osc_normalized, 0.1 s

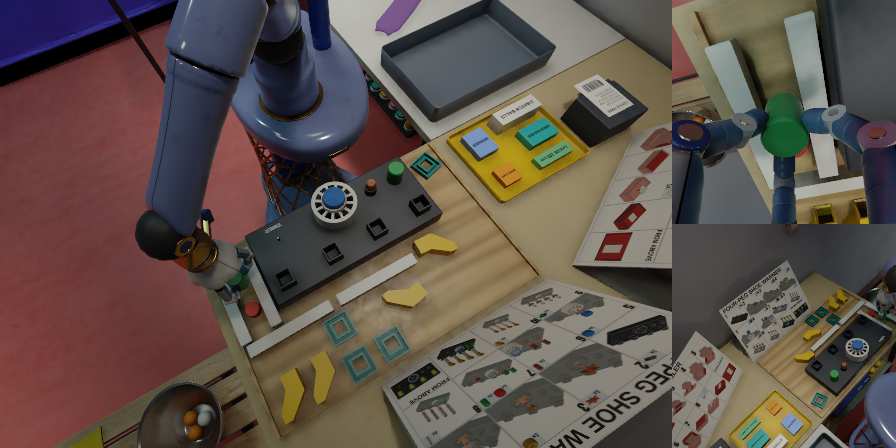R 407 -303 82, 0 1 -100, 70 71 0, 28, tips 0 -21 146, 20 12 146, -19 11 146. Base. Camera 670 -166 726, -37 14 -92, 48 87 -6

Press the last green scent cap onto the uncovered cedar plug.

[-0.012, 0.104, 0.099, 0.000, -0.002, 0.043, 0.82, 0.000, 0.009, -0.006, -0.006, -0.006, -0.006, 0.009, -0.003, -0.006, 0.000, 0.000, 0.000]
